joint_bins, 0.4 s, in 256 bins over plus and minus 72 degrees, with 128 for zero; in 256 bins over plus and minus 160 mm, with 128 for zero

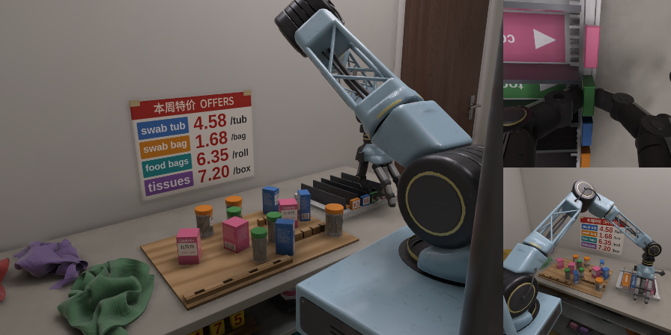R joints 9 53 -52 100 46 55 105, 526 -480 54, -8 0 -100, -99 8 8, 5, tips 0 -14 174, 30 95 176, 0 14 176, -30 94 176. Torso joints 499. Camera -156 552 499, 76 -58 -28, -62 -79 -4

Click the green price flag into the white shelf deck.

128 127 128 128 127 128 128 0 128 106 140 128 128 128 128 163 151 128 128 128 129
